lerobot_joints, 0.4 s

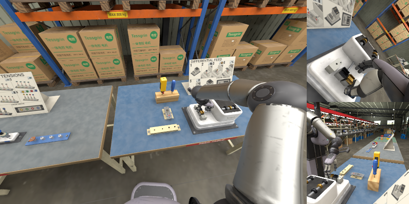R joints 126 23 16 86 -80 -61 123, 556 -297 129, 0 0 -100, 20 -98 0, 52, tips 13 7 105, 20 71 105, 5 71 105, -9 33 55. Torso joints 781. Base. Camera 131 2 653, 67 4 -74, 5 -100 0
{"j1.pos": 126.2, "j2.pos": 22.5, "j3.pos": 16.1, "j4.pos": 86.0, "j5.pos": -79.8, "j6.pos": -60.8, "j7.pos": 122.7, "grip.pos": 64, "thumb_x.pos": 12.8, "thumb_y.pos": 6.9, "thumb_z.pos": 104.8, "index_x.pos": 19.8, "index_y.pos": 71.3, "index_z.pos": 105.4, "middle_x.pos": 5.2, "middle_y.pos": 71.4, "middle_z.pos": 105.4, "ring_x.pos": -8.5, "ring_y.pos": 33.4, "ring_z.pos": 55.0, "t1.pos": 781.3, "forward.pos": 0.0, "left.pos": 0.0, "turn_left.pos": 0.0}

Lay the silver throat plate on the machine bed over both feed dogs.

{"j1.pos": 120.4, "j2.pos": 12.3, "j3.pos": 24.1, "j4.pos": 79.6, "j5.pos": -74.8, "j6.pos": -67.3, "j7.pos": 126.9, "grip.pos": 65, "thumb_x.pos": 13.0, "thumb_y.pos": 7.0, "thumb_z.pos": 104.8, "index_x.pos": 19.8, "index_y.pos": 71.5, "index_z.pos": 105.4, "middle_x.pos": 5.1, "middle_y.pos": 71.1, "middle_z.pos": 105.3, "ring_x.pos": -8.6, "ring_y.pos": 33.4, "ring_z.pos": 54.4, "t1.pos": 781.6, "forward.pos": 0.0, "left.pos": 0.1, "turn_left.pos": 0.0}
